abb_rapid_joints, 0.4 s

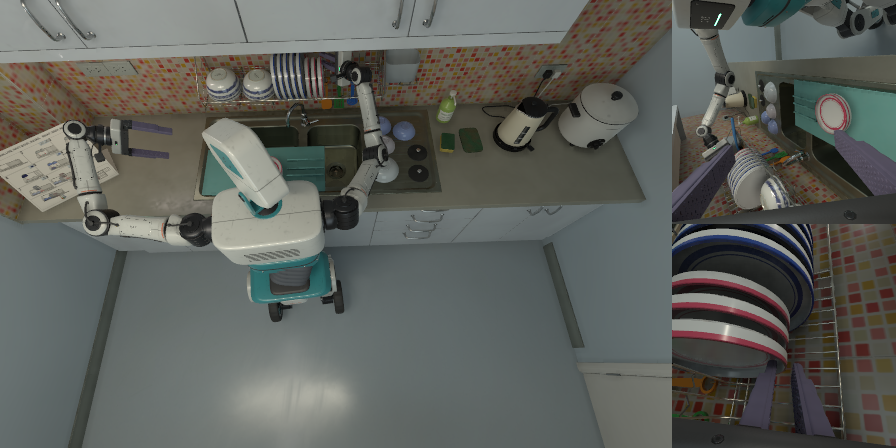R joints 68 31 -25 66 69 -57 84, 771 -246 380, 81 49 -32, 41 -9 91, 20. L joints 91 82 -65 79 147 -102 23, 402 362 398, 8 -86 -50, -5 50 -86, 128. Torso joints 365. Base. Camera -391 -174 1350, 39 -3 -92, -12 -99 -2
T_ROB_R: MoveAbsJ [68.1,31.4,-25.0,66.0,69.4,-57.3,84.5], vmax, fine, tool0;
T_ROB_R: g_MoveTo 19.5;
T_ROB_L: MoveAbsJ [91.0,81.6,-64.5,78.7,146.6,-101.9,23.3], vmax, fine, tool0;
T_ROB_L: g_MoveTo 128.0;
Set_torso [365.3];
Set_base [0.0,0.0,0.0];

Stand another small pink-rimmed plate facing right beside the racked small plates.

T_ROB_R: MoveAbsJ [62.2,37.0,-21.4,76.7,70.7,-56.4,84.8], vmax, fine, tool0;
Set_base [-0.1,0.0,0.0];
